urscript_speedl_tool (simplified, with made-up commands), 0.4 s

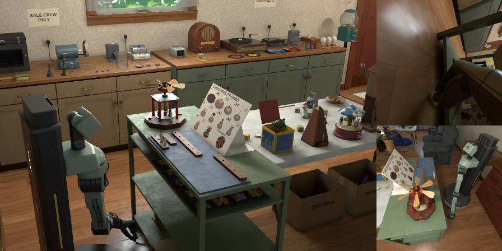R -331 1729 2258, 56 80 -19, 32 1 95, 0, tips 19 42 149, 21 70 152, 8 52 89, -14 49 80. Base. Camera 1772, 0 38 92, 100 -1 0

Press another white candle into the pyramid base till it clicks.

speedl(in_tool([-0.035, 0.005, 0.036, 0.07, 0.44, 0.23]), a=5)
rq_move(223)
set_thumb([0.000, -0.010, 0.000])
set_index([-0.002, 0.012, -0.002])
set_middle([0.000, 0.000, 0.000])
set_ring([0.000, 0.000, 0.000])
set_base([0.000, 0.000, 0.000])
